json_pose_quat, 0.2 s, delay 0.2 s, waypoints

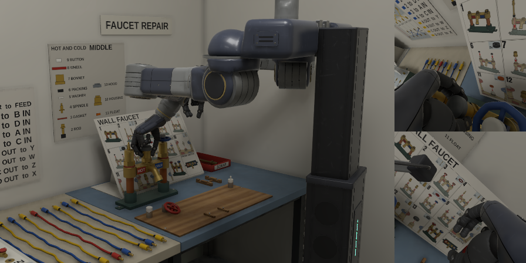R 490 -305 1092, 0 0 -100, 99 -13 0, 28, tips 15 25 124, 23 68 125, 6 68 125, -10 40 66, -21 39 59. L 542 -82 987, 0 -1 -100, -80 -60 0, 21, tips 15 -29 124, 23 -65 125, 5 -65 125, -10 -42 57, -22 -41 51. Base. Camera -394 1158 1380, 50 -84 -20, -86 -51 0
{"right": {"position": [0.490, -0.305, 1.092], "rotation": [0.001, -0.753, -0.658, -0.001], "gripper": 0.028, "thumb": [0.015, 0.025, 0.124], "index": [0.023, 0.068, 0.125], "middle": [0.006, 0.068, 0.125], "ring": [-0.010, 0.040, 0.066], "little": [-0.021, 0.039, 0.059]}, "left": {"position": [0.542, -0.082, 0.987], "rotation": [0.003, 0.894, -0.447, 0.002], "gripper": 0.021, "thumb": [0.015, -0.029, 0.124], "index": [0.023, -0.065, 0.125], "middle": [0.005, -0.065, 0.125], "ring": [-0.010, -0.042, 0.057], "little": [-0.022, -0.041, 0.051]}, "base": [0.000, 0.000, 0.000]}

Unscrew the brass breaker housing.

{"right": {"position": [0.490, -0.304, 1.092], "rotation": [-0.002, -0.753, -0.658, -0.001], "gripper": 0.027, "ring": [-0.010, 0.040, 0.065], "little": [-0.022, 0.039, 0.058]}, "left": {"position": [0.543, -0.080, 0.987], "rotation": [0.001, 0.933, -0.359, 0.000], "gripper": 0.008, "thumb": [0.017, -0.052, 0.116], "index": [0.022, -0.055, 0.122], "middle": [0.006, -0.057, 0.121], "ring": [-0.011, -0.043, 0.056], "little": [-0.021, -0.041, 0.052]}}
